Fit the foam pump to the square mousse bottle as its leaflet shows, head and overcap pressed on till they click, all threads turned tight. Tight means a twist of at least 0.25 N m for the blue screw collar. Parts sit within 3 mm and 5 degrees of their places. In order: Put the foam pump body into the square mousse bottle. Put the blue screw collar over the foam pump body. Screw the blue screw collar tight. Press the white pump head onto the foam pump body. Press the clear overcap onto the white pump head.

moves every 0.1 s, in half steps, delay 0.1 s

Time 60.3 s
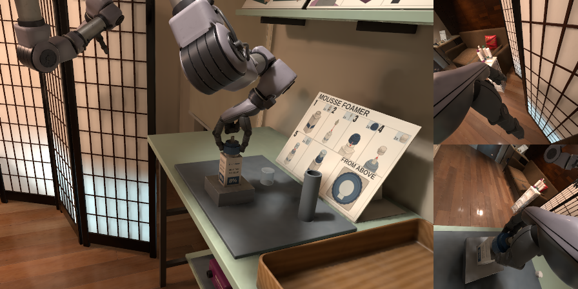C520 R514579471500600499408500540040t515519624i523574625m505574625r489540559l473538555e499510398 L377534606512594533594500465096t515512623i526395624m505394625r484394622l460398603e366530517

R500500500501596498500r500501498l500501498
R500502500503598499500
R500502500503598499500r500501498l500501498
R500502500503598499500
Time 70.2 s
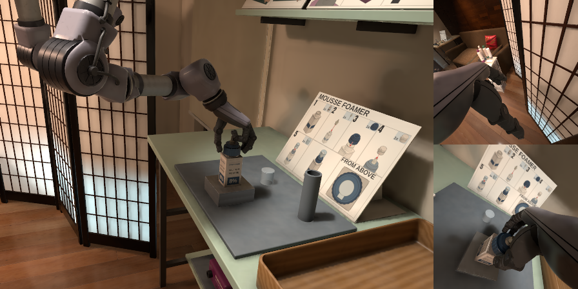C520 R514580472500600499592501539054t515512624i524581625m505581625r489540566l473538559e441517399 L377534606512594533594500465096t515512623i526395624m505394625r484394622l460398603e366530517

R498498499502402501500
R500500500501402503500
R502498501501402503500
R500498500502402501500
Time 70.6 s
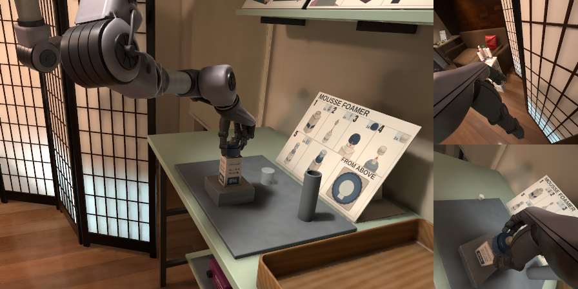C520 R514580471500600499544501590054t515512624i524581625m505581625r489540566l473538559e466508382 L377534606512594533594500465096t515512623i526395624m505394625r484394622l460398603e366530517

R500498500502400501500
R500500500501400503500
R502498501498402504500
R500498500498402504500
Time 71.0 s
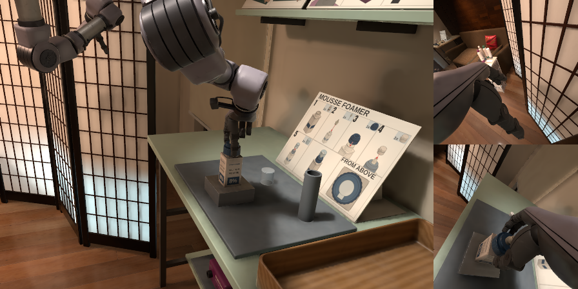C520 R514580471501600499474501596054t515512624i524581625m505581625r489540566l473538559e493499382 L378534606512594533594500465096t515512623i526395624m505394625r484394622l460398603e366530517

R500498500501400503500
R500498500501402503500
R499500502499400502500
R499500502499408502500t500504500i500496500m500496500
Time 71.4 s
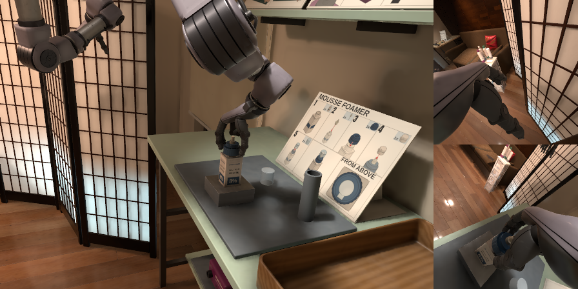C520 R514580471501600500421501562054t515512624i524581625m505581625r489540566l473538559e500504391 L377534606512594533594500465096t515512623i526395624m505394625r484394622l460398603e366530517

R499498502497420503500t500505500i500495500m500495500
R500498500497442501500t500505500i500495500m500495500
R500500500497474501500t500504500i500495500m500495500
R501500498497492501500t499499500i500495500m500495500
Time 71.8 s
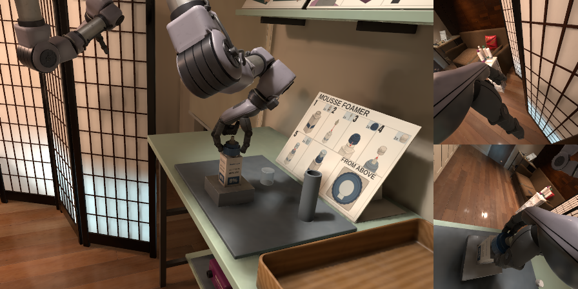C520 R514579472500600501400500508045t516516624i523576625m505576625r489540566l473538559e495517407 L377534606512594533594500465096t515512623i526395624m505394625r484394622l460398603e366530517

Rt499501500i500500501m500499500
Rt501515497i500495499m500495498r500500499l500500499
Rt502530493i499489497m500490496r500500497l500500497
Rt503536489i499483495m500484494
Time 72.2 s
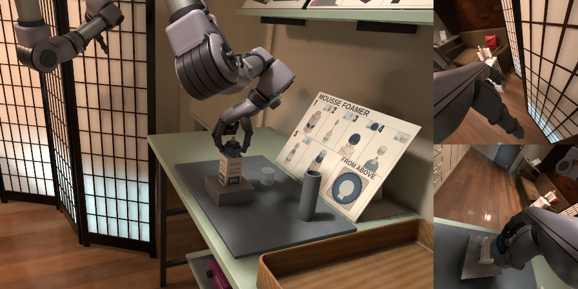C520 R514579471500600500400500506042t515518624i523575626m505574625r489540565l473538559e495518408 L377534606512594533594500465096t515512623i526395624m505394625r484394622l460398603e366530517

Rt503534490r500500497l500500498
R500500500500514500500t504535489i498481496m500482494r500500497l500500498
R500500500500540500500l500500498
R501500498500568500500r500500497l500500498
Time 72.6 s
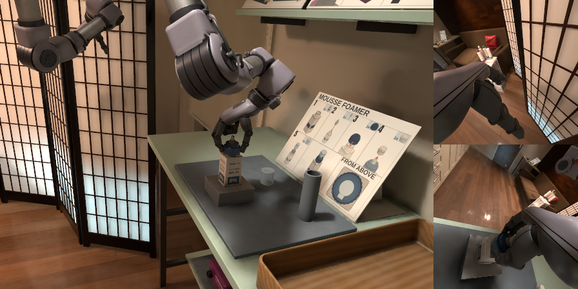C520 R514579472500600500401500514040t515519624i523574625m505574625r489540561l473538556e497515404 L377534606512594533594500465096t515512623i526395624m505394625r484394622l460398603e366530517

R500500500500588500500
R500500500500598500500r500501497l500501498
R500500500503600499500
R500500500503602499500
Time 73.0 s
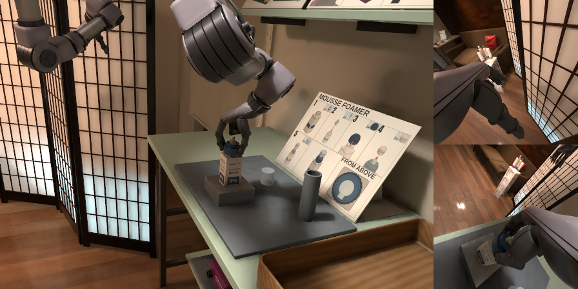C520 R514580471500600498429501571040t515519624i523574625m505574625r488541558l473538553e499501388 L377534606512594533594500465096t515512623i526395624m505394625r484394622l460398603e366530517

R498502499503602499500r500501499l500501498
R497500501503604499500
R497500501501602498500
R499500502501604498500r500501499l500501499
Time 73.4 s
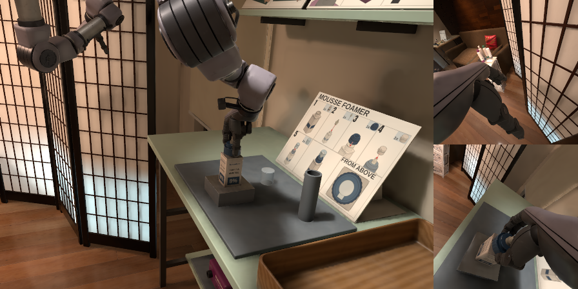C520 R514580471499600499497501600040t514519624i523574625m505574625r488542556l472539551e481502380 L377534606513594533594500465096t515512623i526395624m505394625r484394622l460398603e366530517

R500500500501602498500
R500500500499602497500
R500500500499602497500
R499500502499602497500
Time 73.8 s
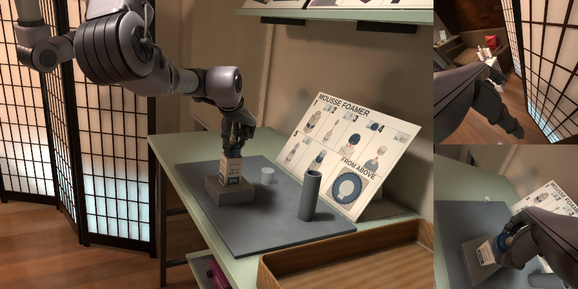C520 R514580471498600500558501581040t514519624i523574625m505574625r488543556l472540550e457511386 L377534606512594533594500465096t515512623i526395624m505394625r484394622l460398603e366530517

R500500500499604497500
R499500502497600497500t506535488
R500500500496588498500
R500500500498564499500
